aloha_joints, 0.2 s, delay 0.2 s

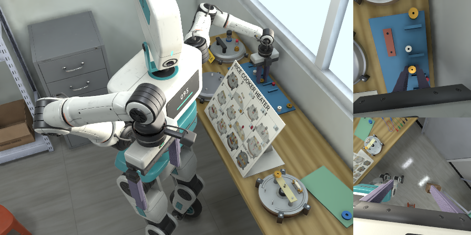R joints 2 142 22 78 -38 114 -169, 326 -390 550, 0 0 -100, 0 -100 0, 128. L joints 100 117 -120 94 -97 69 -59, 183 646 22, 0 1 -100, 61 79 1, 25. Torso joints 397. Base. Camera 674 -769 1299, -41 56 -72, 84 54 -6
[1.749, 2.043, -2.099, 1.634, -1.689, 1.206, -1.022, 0.19, 0.028, 2.477, 0.388, 1.368, -0.663, 1.996, -2.958, 1.00, 0.397, 0.000, 0.000, 0.000]

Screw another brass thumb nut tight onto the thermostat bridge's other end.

[1.724, 2.051, -2.020, 1.687, -1.689, 1.266, -0.986, 0.16, 0.027, 2.477, 0.388, 1.367, -0.663, 1.996, -2.959, 1.00, 0.397, 0.000, 0.000, 0.000]
